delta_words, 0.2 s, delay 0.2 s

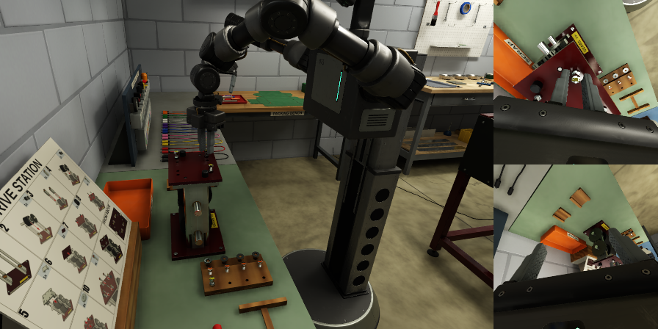R -108 271 1297, -15 88 -45, 95 0 -31, 100. L -108 359 850, 1 100 0, 82 0 -57, 21. Camera 1394, 2 43 90, 100 -4 0

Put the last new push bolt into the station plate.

R right 0 L up 20 near 5 ccw 4
